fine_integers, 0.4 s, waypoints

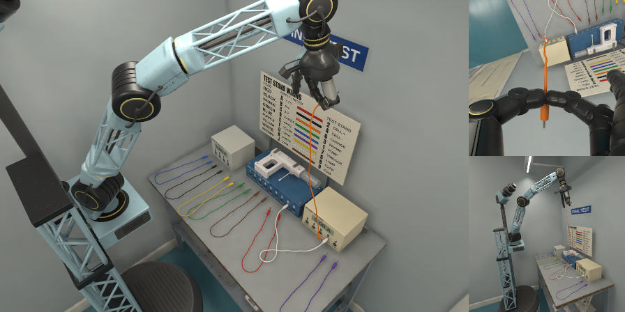R 609 -492 814, 20 -9 -98, 39 92 0, 0, tips 0 -13 158, 30 95 176, 0 8 160, -30 95 176. Camera -34 -910 1326, 45 56 -69, 76 -65 -4
60926,-49235,81391,5873,28654,-666,0,0,-1270,15798,3034,9490,17639,0,759,16030,-3034,9455,17648

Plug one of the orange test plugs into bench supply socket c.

59770,-42910,79391,6706,30458,-113,0,0,-476,15297,3034,9485,17644,0,-516,15239,-3034,9515,17599
